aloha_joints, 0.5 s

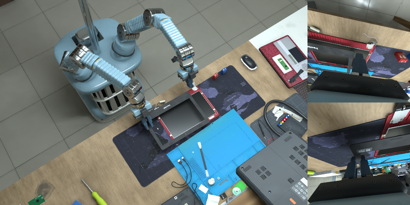R joints -38 36 -21 66 -25 50 30, 696 -62 821, 64 -2 -76, 3 100 0, 16. L joints -10 27 2 57 -24 79 9, 633 238 845, 34 0 -94, 0 100 0, 0. Torso joints 250. Camera 1147 -345 2291, -34 23 -91, 56 83 1
[-0.167, 0.478, 0.035, 0.987, -0.414, 1.386, 0.150, 0.00, -0.663, 0.635, -0.367, 1.146, -0.443, 0.880, 0.524, 0.17, 0.250]

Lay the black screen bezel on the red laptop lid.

[-0.167, 0.478, 0.035, 0.988, -0.414, 1.385, 0.150, 0.00, -0.762, 0.727, -0.379, 1.109, -0.465, 0.896, 0.650, 0.00, 0.250]
